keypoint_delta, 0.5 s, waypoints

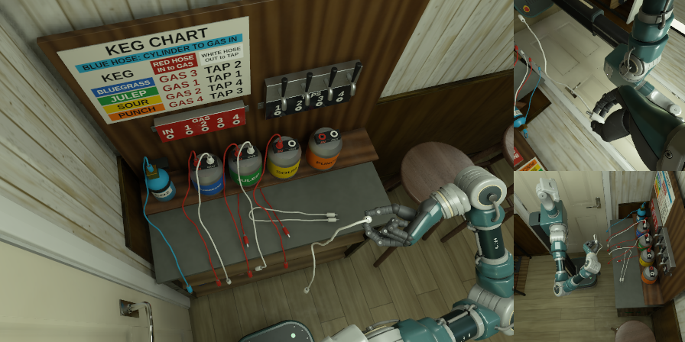R 246 740 228, -94 21 27, -18 35 -92, 10, tips 16 34 123, 23 60 124, 6 59 124, -10 43 56, -22 42 51. Base. Camera 2057, 0 91 42, 100 0 0

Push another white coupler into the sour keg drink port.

R504619498491490476496482494t502519493i499492497m500490495r500500500l500500500 B500500500
